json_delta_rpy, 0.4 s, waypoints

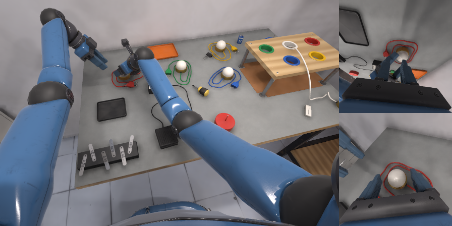R 778 126 905, 55 52 -66, 68 -73 -1, 79. L 747 199 969, 2 -47 -88, 100 6 0, 30. Base. Head -8 55. Camera 102 -10 1454, 57 -8 -82, -14 -99 0

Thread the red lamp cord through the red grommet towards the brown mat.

{"right": {"position": {"x": 7.1, "y": 7.5, "z": -31.3}, "rotation": {"roll": 0.1, "pitch": -0.2, "yaw": -0.1}, "grip": 0.42}, "left": {"position": {"x": 0.3, "y": 0.3, "z": 0.0}}, "base": {"forward": 0.0, "left": 0.7, "turn_left": 0.0}, "head": {"pan": 0.0, "tilt": -0.1}}
